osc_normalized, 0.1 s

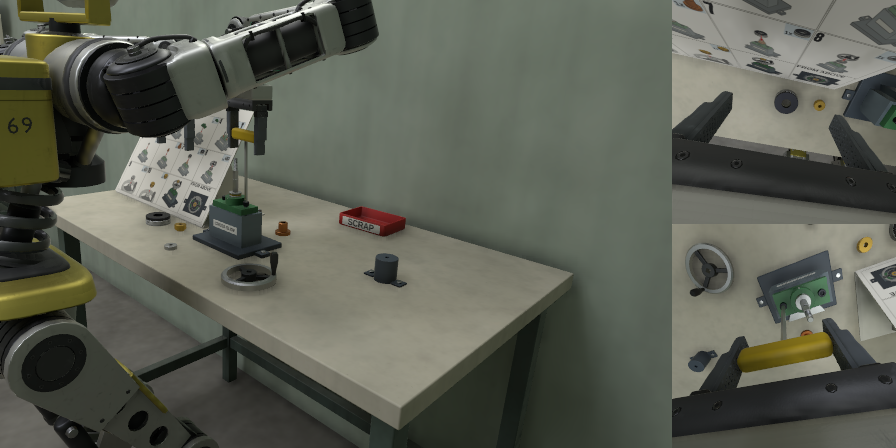R 360 -23 220, 0 0 -100, 10 100 0, 83. L 374 260 186, 0 0 -100, 0 -100 0, 110. Base. Camera -297 -838 388, 72 62 -30, 66 -74 6

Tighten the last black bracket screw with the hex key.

[0.003, 0.002, 0.000, 0.000, 0.002, -0.314, -0.34, 0.000, 0.000, 0.000, 0.000, 0.000, 0.000, -1.00, 0.000, 0.000, 0.000]
